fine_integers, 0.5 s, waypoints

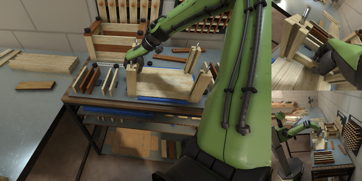R 525 -327 920, 0 -2 -100, 68 73 -1, 22, tips 15 28 125, 23 66 125, 6 65 125, -10 40 65. Base. Head -35 47. Camera 115 -46 1315, 56 -39 -73, -58 -82 0
52534,-32681,92030,11530,29135,-259,2244,1496,2808,12458,2341,6558,12512,619,6546,12487,-982,4007,6534,0,0,0,-6135,8189

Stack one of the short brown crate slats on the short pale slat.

52931,-32916,97194,11829,29441,449,1451,1506,3249,12442,2338,6411,12488,618,6412,12465,-983,3986,6661,-1,0,2,-6127,8191
